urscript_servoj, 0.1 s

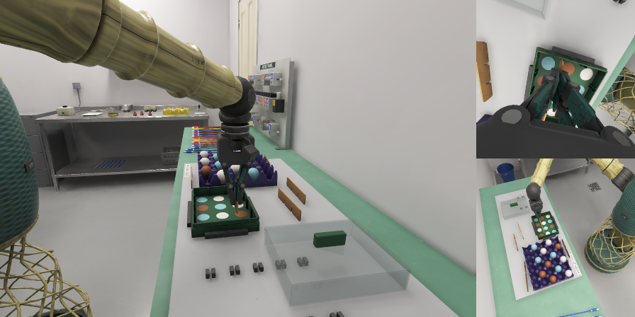R joints 134 52 41 105 -67 -74 -40, 714 -355 92, -1 0 -100, -98 21 1, 2. Torso joints 545. Base. Camera 521 -870 355, 35 89 -30, 93 -36 0
servoj([2.3409, 0.9118, 0.7168, 1.8382, -1.1747, -1.2834, -0.6923])
rq_move(250)
set_torso([0.545])
set_base([0.000, 0.000, 0.0000])

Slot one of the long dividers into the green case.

servoj([2.3383, 0.9098, 0.7156, 1.8406, -1.1760, -1.2786, -0.6890])
rq_move(255)
set_base([0.000, 0.000, 0.0003])
